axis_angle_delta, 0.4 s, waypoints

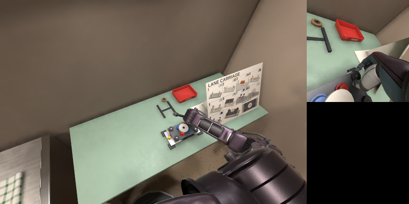R 404 -408 58, 0 0 -100, 55 -84 0, 9, tips 6 24 104, 14 55 105, 6 38 53, -8 35 47, -19 36 43. Base. Camera 119 -36 754, 56 -27 -78, -44 -90 0

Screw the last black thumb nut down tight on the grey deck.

position: -0.2 -0.1 0.0; rotation: -0.06 0.01 -1.00 3.5; gripper: 0.0; thumb: 1.6 3.7 -1.9; index: 0.6 -3.4 -1.9; middle: 0.0 0.0 0.1; ring: 0.0 0.1 -0.1; little: 0.0 -0.1 0.1
base: 0.0 0.0 0.0
